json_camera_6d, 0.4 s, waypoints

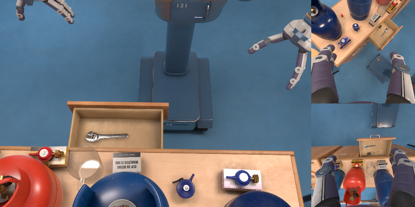R -328 -260 889, 0 38 93, 100 1 0, 126, tips 0 -75 146, 12 74 147, -12 74 147. L 334 -106 853, -46 66 59, -64 -71 29, 126, tips 0 75 145, 12 -74 147, -12 -74 147. Camera 1376, 0 -43 -90
{"right": {"position": [-0.328, -0.260, 0.889], "rotation": [0.010, -0.927, 0.376, 1.000, 0.009, -0.004], "gripper": 0.126, "thumb": [0.000, -0.075, 0.146], "index": [0.012, 0.074, 0.147], "middle": [-0.012, 0.074, 0.147]}, "left": {"position": [0.334, -0.106, 0.853], "rotation": [-0.609, 0.244, -0.755, -0.643, -0.710, 0.289], "gripper": 0.126, "thumb": [0.000, 0.075, 0.145], "index": [0.012, -0.074, 0.147], "middle": [-0.012, -0.074, 0.147]}}

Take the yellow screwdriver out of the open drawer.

{"right": {"position": [-0.322, -0.246, 0.893], "rotation": [0.047, -0.919, 0.393, 0.999, 0.036, -0.036], "gripper": 0.126, "thumb": [0.000, -0.075, 0.146], "index": [0.012, 0.074, 0.147], "middle": [-0.012, 0.074, 0.147]}, "left": {"position": [0.334, -0.111, 0.849], "rotation": [-0.609, 0.235, -0.758, -0.643, -0.706, 0.298], "gripper": 0.126, "thumb": [0.000, 0.075, 0.145], "index": [0.012, -0.074, 0.147], "middle": [-0.012, -0.074, 0.147]}}
